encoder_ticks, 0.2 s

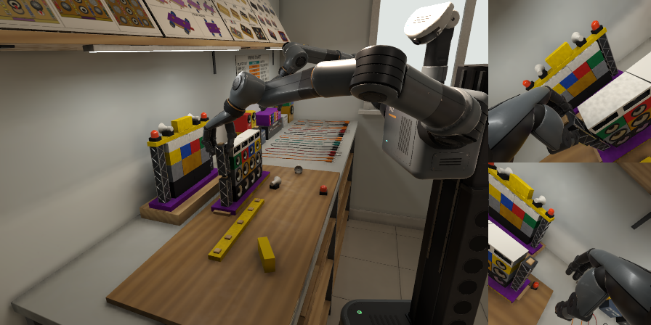R joints 113 104 -93 109 -92 75 -133, 523 -317 297, 0 1 -100, 95 -31 0, 54, tips 17 12 124, 27 82 125, 6 82 125, -16 82 121. L joints 110 53 -100 92 89 -49 48, 688 50 231, 0 0 -100, -94 33 0, 25, tips 17 -27 123, 25 -68 125, 6 -68 125, -14 -63 121. Torso joints 629. Base. Camera 544 947 508, 8 -94 -34, -100 -6 -5
3333,3228,992,3286,1002,2900,534,54,17,12,124,27,82,125,6,82,125,-16,82,121,3305,2649,905,3094,3066,1495,2589,25,17,-27,123,25,-68,125,6,-68,125,-14,-63,121,629,0,0,2048

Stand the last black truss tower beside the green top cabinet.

3333,3228,993,3286,1002,2900,534,54,17,12,124,27,81,124,6,81,125,-16,82,121,3301,2662,905,3114,3053,1511,2593,10,19,-43,118,24,-59,122,6,-60,122,-14,-63,121,629,0,0,2048
